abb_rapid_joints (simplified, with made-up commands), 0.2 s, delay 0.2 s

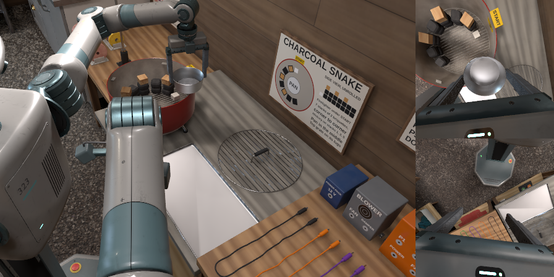R joints 114 28 -76 126 -58 97 -77, 383 -78 440, 0 0 -100, 0 100 0, 128. L joints 107 100 -93 109 92 -104 -58, 365 649 286, 1 0 -100, 92 39 1, 119. Torso joints 681. Base. Camera 511 -445 1034, -4 72 -70, 100 9 3
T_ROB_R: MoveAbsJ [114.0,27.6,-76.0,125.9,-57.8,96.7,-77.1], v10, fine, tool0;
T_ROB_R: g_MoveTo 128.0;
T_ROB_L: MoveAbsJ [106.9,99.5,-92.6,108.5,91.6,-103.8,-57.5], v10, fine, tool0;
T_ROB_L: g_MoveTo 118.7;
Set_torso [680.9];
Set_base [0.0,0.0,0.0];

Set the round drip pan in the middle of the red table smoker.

T_ROB_R: MoveAbsJ [114.0,27.6,-76.1,125.9,-57.9,96.7,-77.2], v10, fine, tool0;
T_ROB_L: MoveAbsJ [103.3,113.0,-94.7,112.9,87.8,-98.9,-58.4], v300, fine, tool0;
T_ROB_L: g_MoveTo 112.7;
Set_base [0.2,0.1,0.0];
